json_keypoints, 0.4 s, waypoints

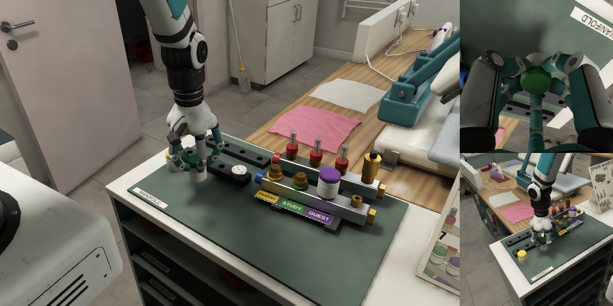R 521 91 94, 1 0 -100, 57 82 0, 36, tips 0 -26 146, 25 -8 146, 15 21 146, -15 21 146, -25 -8 146. Base. Camera 40 -318 538, 69 46 -56, 53 -85 -3
{"arm": {"points": [520.1, 90.7, 214.2, 504.9, 67.7, 94.1, 537.0, 113.5, 94.3], "thumb": [0.0, -26.0, 145.8], "index": [24.5, -7.7, 146.0], "middle": [15.0, 21.1, 145.9], "ring": [-15.4, 21.0, 145.9], "little": [-24.6, -8.4, 146.1]}, "base": [0.0, 0.0, 0.000]}

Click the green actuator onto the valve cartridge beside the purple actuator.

{"arm": {"points": [552.3, 4.3, 248.1, 541.1, -12.6, 128.1, 564.6, 20.8, 128.1], "thumb": [0.0, -6.1, 135.0], "index": [-3.2, 0.3, 128.3], "middle": [-1.9, -1.6, 128.8], "ring": [1.4, -1.3, 128.8], "little": [2.9, 1.1, 128.4]}, "base": [-0.1, 0.0, 0.000]}
